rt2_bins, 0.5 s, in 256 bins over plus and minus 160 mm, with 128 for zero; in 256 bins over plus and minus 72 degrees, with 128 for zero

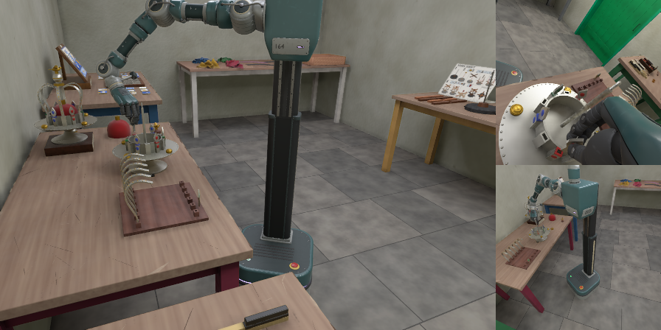R 202 -595 916, 2 5 -100, 47 88 5, 0, tips 15 40 125, 24 53 126, 6 55 125, -11 43 56, -22 42 51. Base. Camera 1393 114 1308, -90 -17 -40, -20 98 3

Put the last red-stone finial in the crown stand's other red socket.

0 128 127 121 128 128 127 255 128 128 128 128 128 128 128 128 128 128 128 128 128 128 128 128 128 128
